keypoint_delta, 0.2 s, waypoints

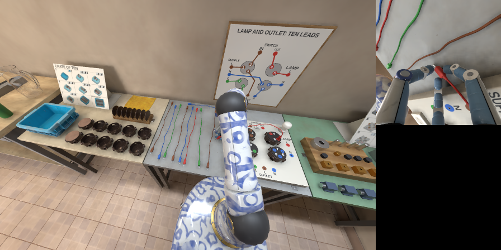R 206 690 452, -34 90 -27, 91 39 15, 23, tips 0 -19 146, 17 10 146, -17 9 146. Base. Head 12 52. Camera 716, 0 78 62, 100 0 0

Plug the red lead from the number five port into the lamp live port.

R504503501503499499486494497t500504500i496498500m504498500 B500500500
